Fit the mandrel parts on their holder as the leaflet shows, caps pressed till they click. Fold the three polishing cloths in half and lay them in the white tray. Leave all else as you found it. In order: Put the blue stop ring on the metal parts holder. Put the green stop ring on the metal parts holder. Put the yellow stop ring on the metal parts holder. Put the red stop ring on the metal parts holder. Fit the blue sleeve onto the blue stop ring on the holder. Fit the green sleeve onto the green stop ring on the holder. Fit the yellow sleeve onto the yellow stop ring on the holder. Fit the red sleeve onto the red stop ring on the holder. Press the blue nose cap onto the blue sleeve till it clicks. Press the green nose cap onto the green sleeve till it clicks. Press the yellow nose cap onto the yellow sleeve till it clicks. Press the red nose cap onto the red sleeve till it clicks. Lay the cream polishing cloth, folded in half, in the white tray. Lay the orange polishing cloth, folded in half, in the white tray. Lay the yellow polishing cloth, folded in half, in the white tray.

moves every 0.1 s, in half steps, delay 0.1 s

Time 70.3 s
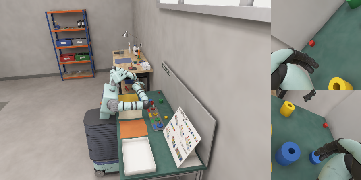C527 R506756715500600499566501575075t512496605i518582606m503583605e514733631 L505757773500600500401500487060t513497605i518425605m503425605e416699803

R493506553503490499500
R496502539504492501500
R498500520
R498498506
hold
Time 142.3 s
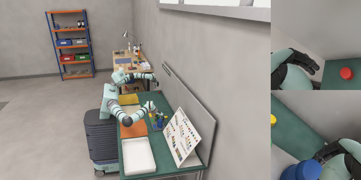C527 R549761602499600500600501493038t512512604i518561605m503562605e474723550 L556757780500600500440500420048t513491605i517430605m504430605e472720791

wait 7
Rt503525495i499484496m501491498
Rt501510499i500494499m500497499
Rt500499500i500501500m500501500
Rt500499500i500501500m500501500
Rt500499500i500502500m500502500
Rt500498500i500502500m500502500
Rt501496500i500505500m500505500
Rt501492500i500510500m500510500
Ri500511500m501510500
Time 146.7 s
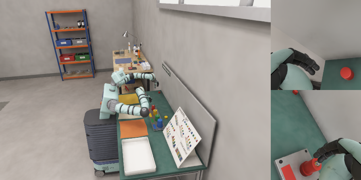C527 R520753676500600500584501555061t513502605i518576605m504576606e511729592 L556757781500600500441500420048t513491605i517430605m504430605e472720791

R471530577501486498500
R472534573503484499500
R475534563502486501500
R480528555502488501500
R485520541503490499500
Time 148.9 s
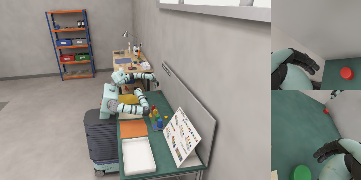C527 R511770704499600500571500571061t513502605i518576605m504576606e513744618 L556758781500600500441500420048t513491605i517430605m504430605e472720791

R499524497501500498500
R497520497
R497514497
R499510497
hold
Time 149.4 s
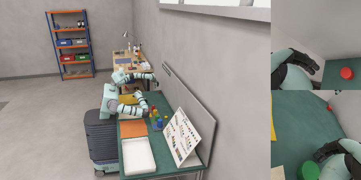C527 R511776704500600500571500571061t513502605i518576605m504576606e512750617 L556757781500600500441500420048t513491605i517430605m504430605e472720792

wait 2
Rt500504500i500495500m500495500
hold
Rt500504500i500495500m500495500
Rt500504500i500495500m500495500
Rt500504500i500495500m500495500
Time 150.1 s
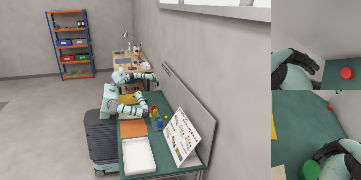C527 R511777704500600500571500571053t513506605i518572605m504571606e512751616 L556757781500600500441500420048t513491605i517430605m504430605e472720791

Rt500504500i500495500m500495500
Rt500504500i500495500m500495500
Rt500504500i500495500m500494500
Rt500504500i500495500m500494500
Rt500504500i500495500m500494500
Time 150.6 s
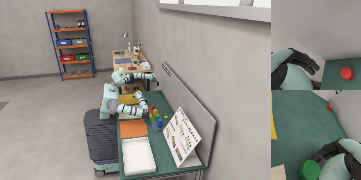C527 R511777704500600500571500571041t513511605i518564605m504564606e512751616 L556757781500600500440500420048t513491605i517430605m504430605e472720791

Rt500505500i500495500m500494500
Rt500505499i500497499m500498499
Rt501517497i500491498m500495498
Rt502528492i500485495m500492496
Rt502530491i499482495m500490496
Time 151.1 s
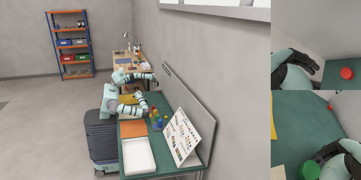C527 R511777704500600500571500571034t513514604i518560605m504560605e512751616 L556757781500600500440500420048t513491605i517430605m504430605e472720791

Rt503530491i499480494m500488496
hold
hold
Rm501490497
hold
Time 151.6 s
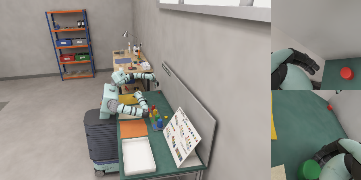C527 R511777704500600500571500571032t513515604i518560605m503558605e512751616 L556757781500600500441500420048t513491605i517430605m504430605e472720791

hold
R496482499
R496466499
R499448497
R499432496
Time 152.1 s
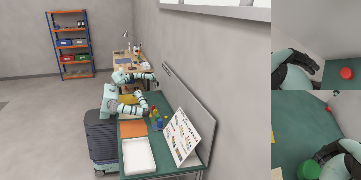C527 R511773704500600500571500571032t513515604i518560605m504559605e513748617 L556757781500600500441500420048t513491605i517430605m504430605e472720791

R503424484500502500500
R510424470500506500500
R518442445500512500500e502462454
R525466424500518500500e496478434
R528478414500520500500e491486424
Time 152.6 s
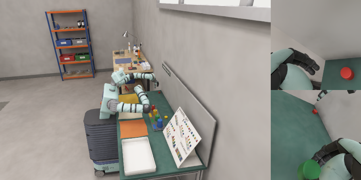C527 R514756695500600501575499566032t513515604i518560605m504559605e515734612 L556757781500600500440500420048t513491605i517430605m504430605e472720791

R530484413497518501500e487490422
R532488414497518501500
R532490416498518499500
R533494416500520500500
R536496415500520500500t502530490
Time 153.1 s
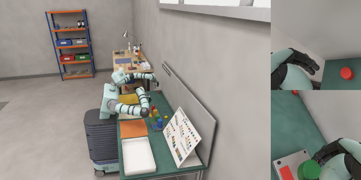C527 R523752672500600500586500552032t513515604i518560605m504559605e510730590 L556757781500600500440500420048t513491605i517430605m504430605e472720791

R538498416497522501500e467506434
R539502418497522501500
R540504421498522499500
R541504419499522497500
R540502421500522500500
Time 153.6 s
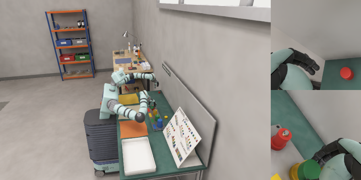C527 R534753649500600500594500533032t513515604i518560605m504559605e500730572 L556757781500600500440500420048t513491605i517430605m504430605e472720791

R538502422500522500500
R535502430498520499500e471506467
R530502440498516499500
R523502455498512499500
R514500469498510499500
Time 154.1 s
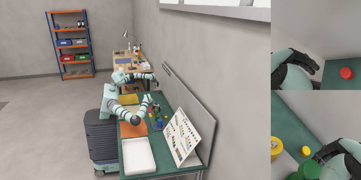C527 R543755630499600500599501516032t513515604i518560605m504559605e490729561 L556757781500600500440500420048t513491605i517430605m504430605e472720791

R506498483
hold
R498496499501500498500
hold
hold
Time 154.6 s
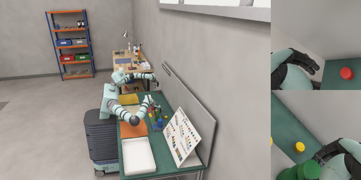C527 R545755627500600500599500513032t513515604i518560605m504559605e488729559 L556757781500600500441500420048t513491605i517430605m504430605e472720791

hold
hold
R497498503
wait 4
R498500499
R498504499
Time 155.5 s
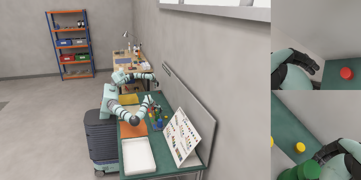C527 R545755627500600500599500513032t513515604i518560605m504559605e488729559 L556757781500600500440500420048t513491605i517430605m504430605e472720791

R496504499
R496502499499498497500
R498502499
R498504499
R498504499
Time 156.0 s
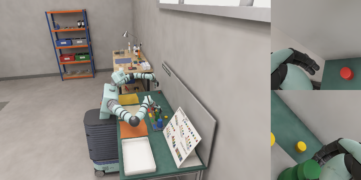C527 R545757627501600499599499514032t513515604i518560605m504559605e488730559 L556757781500600500440500420048t513491605i517430605m504430605e472720791

R498502499
R498502499
R498504499
R498504499
R498502499
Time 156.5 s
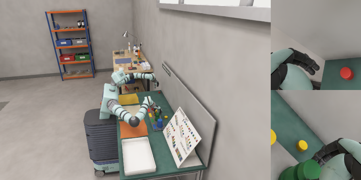C527 R545759627501600499599499514032t513515604i518560605m504559605e487731559 L556757781500600500440500420048t513491605i517430605m504430605e472720791

R498502499
R497504501
R497504501
R498502499
hold
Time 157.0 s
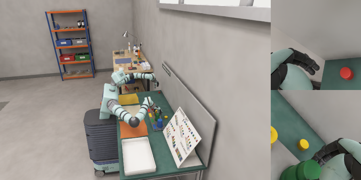C527 R545761627501600499599499514032t512515604i518560605m504559605e487732559 L556757780500600500440500420048t513491605i517430605m504430605e472720791

hold
R497502501
R497504501
R498506499
R498508499
R497510501
hold
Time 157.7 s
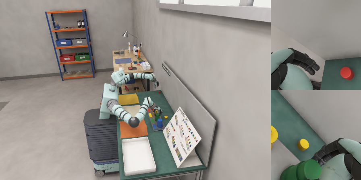C527 R545761627501600499599499513032t512515604i518560605m504559605e487732558 L555757781500600500440500420048t513491605i517430605m504430605e472720791

hold
R499508502
R499510502
hold
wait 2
R500496500
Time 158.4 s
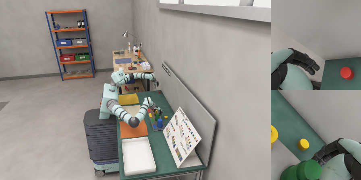C527 R545761627501600499599499513032t512515604i518559605m503559605e487733559 L555757781500600500440500420048t513491605i517430605m504430605e472720791

R497494501
R497492501
R497488501
R497488501
R497488501
hold
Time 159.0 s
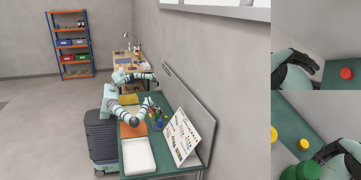C527 R545761627500600499599500513032t512515604i518560605m503559605e487732559 L556757780500600500441500420048t513491605i517430605m504430605e472720791

hold
hold
R496496501500500500500
hold
Rt504530491m501489496
hold
hold
R497496501
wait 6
Rt503524494i499484495m500491497
Rt501509499i499494499m500497499
Rt500499500i500501500m500501500
Rt500499500
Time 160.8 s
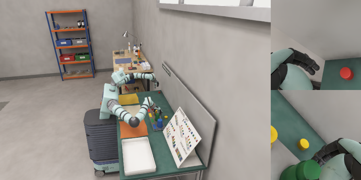C527 R545761627500600499599500513034t512514604i518560605m504560606e487732558 L556757780500600500440500420048t513491605i517430605m504430605e472720791

Rt500499500i500502500m500502500
Rt500498500i500502500m500502500
Rt500496500i500505500m500506500
Rt501492500i500510500m500511500
hold
Rt500496500
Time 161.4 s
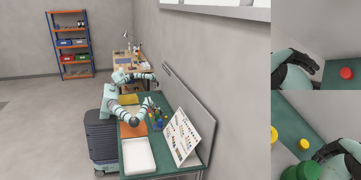C527 R545761627500600499599500514049t513508604i518569606m504569606e487732559 L556757781500600500441500420048t513491605i517430605m504430605e472720791

Rt500499500
Ri500501500
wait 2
R498496499
R498482499
R499466502
R510460508501502498500
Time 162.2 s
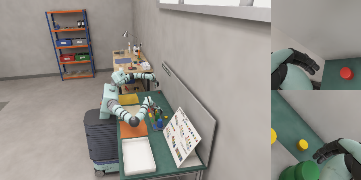C527 R545759627500600499599500513055t513505604i518573605m504573606e487731559 L556757781500600500441500420048t513491605i517430605m504430605e472720791

R525462514500506500500
R543480524500510500500
R561500532500512500500
R567514534500514500500
R565520534501514498500
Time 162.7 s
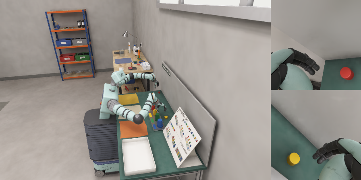C527 R557754632500600499600501505055t513505604i518573605m504573606e496730567 L556757781500600500441500420048t513491605i517430605m504430605e472720791

R553536530501512496500
R539554523
R522560511501502498500
R506558502
R498546499
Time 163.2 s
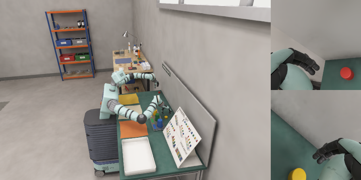C527 R568767638500600500600500498055t513505604i518573605m504573606e503738578 L556757781500600500440500420048t513491605i517430605m504430605e472720792

R498534499
R498524499
R497516501
R498510499
R496508499
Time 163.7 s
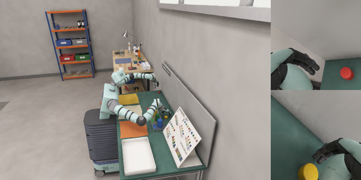C527 R568775638500600500600500498055t513505604i518573605m504573606e502743578 L556757781500600500441500420048t513491605i517430605m504430605e472720792

R496506499
R498502499
hold
R498498499
hold
hold
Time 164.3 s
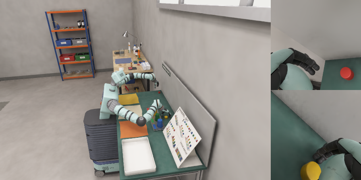C527 R568777638500600500600500498055t513505604i518573605m504573606e502745578 L556757781500600500441500420048t513491605i517430605m504430605e472720791

Rt500503500i500498500m500498499
Rt500506500i500495500m500495499
hold
Rt500505500i500495500m500495500
Rt500504500i500495500m500496500
Rt500504500i500495500m500496500
Rt500504500i500495500m500496500
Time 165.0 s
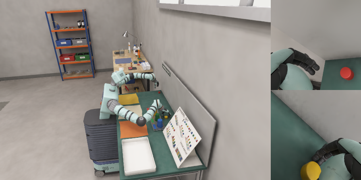C527 R568777638500600500600500498043t513512604i518567605m504567605e502745578 L556757781500600500440500420048t513491605i517430605m504430605e472720791

Rt500504500i500495500m500496500
Rt500504500i500494500m500496500
Rt500504500i500494500m500496500
Rt500504500i500494500m500496500
Rt500499500i500499499m500496500
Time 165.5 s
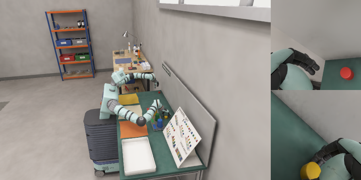C527 R568777638500600500600500498031t513517604i518559606m504561605e502745578 L556757781500600500440500420048t513491605i517430605m504430605e472720791

Rt500503500i500496499m499500500
Rt501515497i499489497m500497499
Rt502527492i499483495m500494498
Rt502527492m500493498
Rt503526491i499482494m500491497
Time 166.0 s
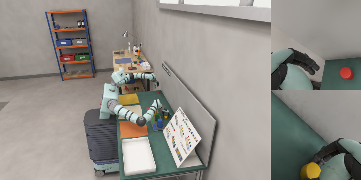C527 R568777638500600500600500498027t513518604i518557605m503559605e502745578 L556757781500600500440500420048t513491605i517430605m504430605e472720791

hold
hold
Ri499481494
hold
hold
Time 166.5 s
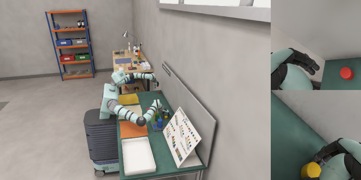C527 R568777638500600500600500498026t513519604i517557605m503559605e502745578 L556757781500600500440500420048t513491605i517430605m504430605e472720791

R498486499
R498474499
R498462499
R496452499t501525492
R496440499
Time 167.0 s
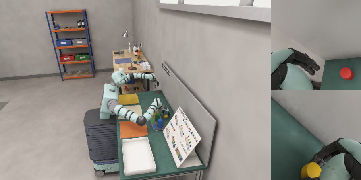C527 R568773638500600500600500498026t513519604i517557606m503559605e502742578 L556757781500600500441500420048t513491605i517430605m504430605e472720792

R496434501
R491434503
R483440507
R466454514500494500500
R451470522500486500500
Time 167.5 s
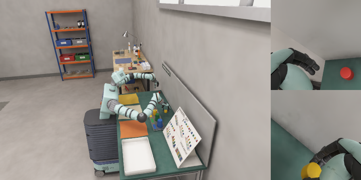C527 R567757639500600500600500498026t512519604i517556606m503559605e504733578 L556757781500600500441500420048t513491605i517430605m504430605e472720791

R443486526502484501500t503527491i500481493m501491497
R441496527502484501500t503529490i500480493m501490497
R440502529499484502500
R443504528499484502500
R448502525499486502500e501510503
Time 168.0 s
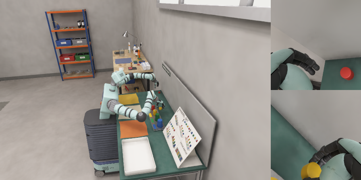C527 R552754646501600500599499512026t512519604i519556606m503559605e503731576 L556757781500600500441500420048t513491605i517430605m504430605e472720791

R453500521501488503500
R465500516502492501500
R476500509500494500500
R486498504
hold
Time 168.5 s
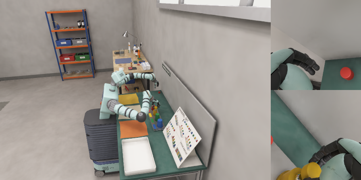C527 R542755652501600500598499522026t511519604i519556606m503559605e503732576 L556757781500600500440500420048t513491605i517430605m504430605e472720791

hold
R498498499t505529489m501490496
hold
R497498501
R497500501
R496502501t503522494i498485495m500492498
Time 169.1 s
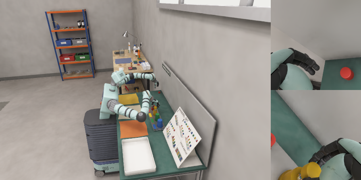C527 R541755652500600500597500522026t512519604i519556606m504558605e503731576 L556757781500600500440500420048t513491605i517430605m504430605e472720791

R496504501t503520494m500493498
R496504501
R497502501500498500500t503521494
R498502499
R498502499
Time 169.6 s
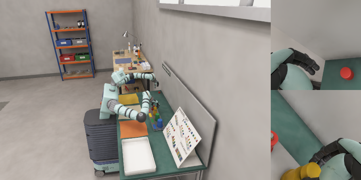C527 R541757652500600500597500523026t513518604i519556606m504558605e503733576 L556757781500600500441500420048t513491605i517430605m504430605e472720791

R496504499
R496504501
R498504499
R498504499
R498502499
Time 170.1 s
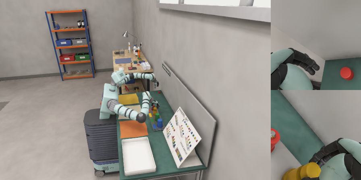C527 R541758652500600500597500523026t514518604i519556606m504558605e503734576 L556757781500600500440500420048t513491605i517430605m504430605e472720791

R498502499
R498502499
R498504499
R498504499
R496504499
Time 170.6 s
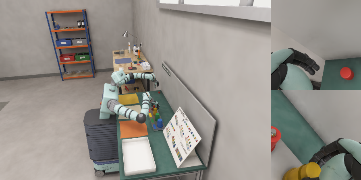C527 R541760652500600500597500523026t514518604i519556606m504558605e502735576 L556757781500600500440500420048t513491605i517430605m504430605e472720791

R496502501
Rt502523494
Rt502525492i498483494m501492497
R498500499t502528490i498482493m501490496
Rt502529489i499481492
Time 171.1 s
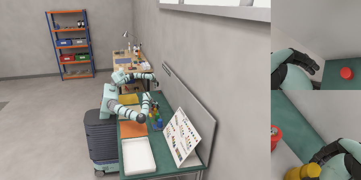C527 R541761652500600500597500523026t513519604i518556605m504558605e502735576 L556757781500600500440500420048t513491605i517430605m504430605e472720791

R498502499i499481493
R499506497
R499508497
R499510497
R499510497
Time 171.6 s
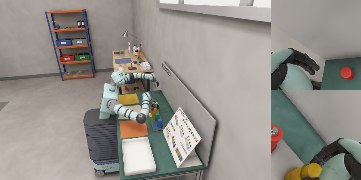C527 R541761653501600500597499523025t513519604i516555605m504559604e502736576 L555757781500600500441500420048t513491605i517430605m504430605e472720791

hold
R497510497
R497512497
hold
hold
hold
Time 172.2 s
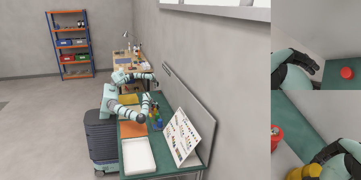C527 R541762653501600500597499523024t514520604i516555605m504559604e502736576 L555757781500600500440500420048t513491605i517430605m504430605e472720791

Rt502527491
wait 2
R499498496
hold
R497496495t501528490
R497492495
hold
